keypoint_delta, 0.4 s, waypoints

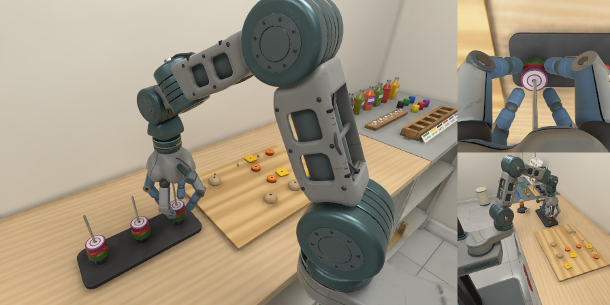R -133 439 485, 0 100 0, -99 0 14, 49, tips 0 -34 157, 33 0 157, 0 34 158, -33 0 157. Base. Camera 516, 0 52 86, 100 1 0

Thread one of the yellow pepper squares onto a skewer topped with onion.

R506412508504499499494499497t500500500i500500500m500500500r501500500 B500500500
